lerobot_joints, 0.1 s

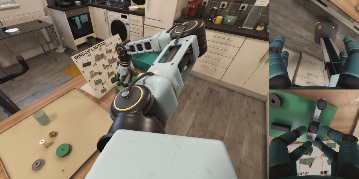R joints 65 126 -92 99 -78 60 95, 192 -652 127, 9 -6 -99, 57 82 0, 26, tips 19 -22 130, 19 21 131, -19 11 131, -19 -13 131. L joints 125 68 -94 129 -61 104 -26, 329 226 344, 0 0 -100, 0 -100 0, 112, tips 19 66 131, 19 -66 131, -19 -66 131, -19 66 131. Torso joints 798. Base. Head -83 44. Camera 61 -83 623, 9 -71 -69, -99 -12 0
{"right_j1.pos": 64.8, "right_j2.pos": 126.4, "right_j3.pos": -91.8, "right_j4.pos": 99.1, "right_j5.pos": -78.4, "right_j6.pos": 60.1, "right_j7.pos": 94.5, "right_grip.pos": 23, "right_thumb_x.pos": 18.5, "right_thumb_y.pos": -21.7, "right_thumb_z.pos": 130.4, "right_index_x.pos": 18.6, "right_index_y.pos": 20.6, "right_index_z.pos": 130.9, "right_middle_x.pos": -18.6, "right_middle_y.pos": 11.2, "right_middle_z.pos": 130.9, "right_ring_x.pos": -18.6, "right_ring_y.pos": -12.7, "right_ring_z.pos": 130.6, "left_j1.pos": 125.1, "left_j2.pos": 67.8, "left_j3.pos": -93.7, "left_j4.pos": 128.8, "left_j5.pos": -61.2, "left_j6.pos": 103.7, "left_j7.pos": -25.9, "left_grip.pos": 100, "left_thumb_x.pos": 18.6, "left_thumb_y.pos": 66.1, "left_thumb_z.pos": 131.0, "left_index_x.pos": 18.6, "left_index_y.pos": -66.1, "left_index_z.pos": 131.0, "left_middle_x.pos": -18.6, "left_middle_y.pos": -66.1, "left_middle_z.pos": 131.0, "left_ring_x.pos": -18.6, "left_ring_y.pos": 66.1, "left_ring_z.pos": 131.0, "t1.pos": 798.3, "forward.pos": 0.0, "left.pos": 0.0, "turn_left.pos": 0.0, "pan.pos": -83.1, "tilt.pos": 43.9}

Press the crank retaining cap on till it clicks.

{"right_j1.pos": 64.8, "right_j2.pos": 126.4, "right_j3.pos": -91.8, "right_j4.pos": 99.1, "right_j5.pos": -78.4, "right_j6.pos": 60.1, "right_j7.pos": 94.5, "right_grip.pos": 25, "right_thumb_x.pos": 18.5, "right_thumb_y.pos": -21.7, "right_thumb_z.pos": 131.4, "right_index_x.pos": 18.6, "right_index_y.pos": 21.5, "right_index_z.pos": 130.8, "right_middle_x.pos": -18.6, "right_middle_y.pos": 20.7, "right_middle_z.pos": 130.8, "right_ring_x.pos": -18.6, "right_ring_y.pos": -21.7, "right_ring_z.pos": 130.6, "left_j1.pos": 125.1, "left_j2.pos": 67.8, "left_j3.pos": -93.7, "left_j4.pos": 128.8, "left_j5.pos": -61.2, "left_j6.pos": 103.7, "left_j7.pos": -25.9, "left_grip.pos": 100, "left_thumb_x.pos": 18.6, "left_thumb_y.pos": 66.1, "left_thumb_z.pos": 131.0, "left_index_x.pos": 18.6, "left_index_y.pos": -66.1, "left_index_z.pos": 131.0, "left_middle_x.pos": -18.6, "left_middle_y.pos": -66.1, "left_middle_z.pos": 131.0, "left_ring_x.pos": -18.6, "left_ring_y.pos": 66.1, "left_ring_z.pos": 131.0, "t1.pos": 798.3, "forward.pos": 0.0, "left.pos": 0.0, "turn_left.pos": 0.0, "pan.pos": -82.9, "tilt.pos": 43.9}
